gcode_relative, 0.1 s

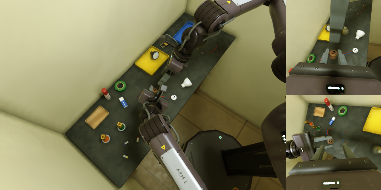R 405 -358 1009, 48 17 -86, -34 -87 -36, 60. L 441 -329 954, -16 -77 -62, -82 45 -35, 27. Camera 494 -13 1613, 0 -41 -91, -99 10 -5

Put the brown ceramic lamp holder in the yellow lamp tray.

T1 G91 G1 X4.8 Y2.6 Z-8.4
T2 G91 G1 X0.0 Y0.0 Z0.0 A0.0 B0.0 C0.0 S17.2
